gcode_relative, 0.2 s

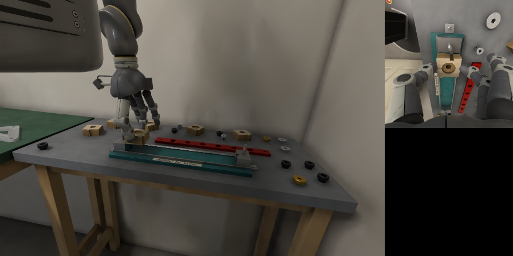R 381 103 78, 5 -7 -100, 95 30 3, 49, tips 0 -38 175, 30 95 176, 0 35 177, -30 95 176. Base. Camera 15 -262 268, 85 41 -33, 45 -89 5

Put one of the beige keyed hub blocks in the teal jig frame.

G91 G1 X0.9 Y-0.2 Z-2.6 A0.0 B0.0 C0.0 S34.2
